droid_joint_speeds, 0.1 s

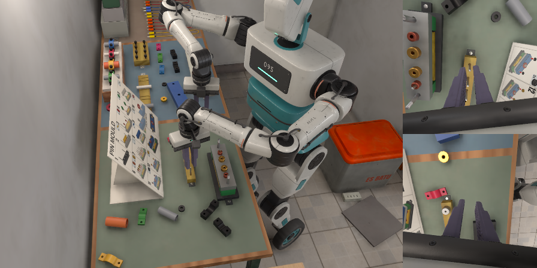R joints 108 40 -99 125 -77 84 31, 344 -131 130, 0 1 -100, -79 61 0, 23. L joints 88 13 -84 78 87 -95 -36, 504 31 96, 0 0 -100, 98 -18 0, 16. Torso joints 364. Base. Camera 933 717 1110, -39 -56 -73, -82 57 0

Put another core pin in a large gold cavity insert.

[-0.05, 0.85, -0.12, 0.37, -0.19, 0.08, -0.81, 0.59, 0.00, -0.01, 0.00, 0.00, 0.00, 0.00, 0.00, 0.88, -0.001, 0.000, 0.000, 0.00]
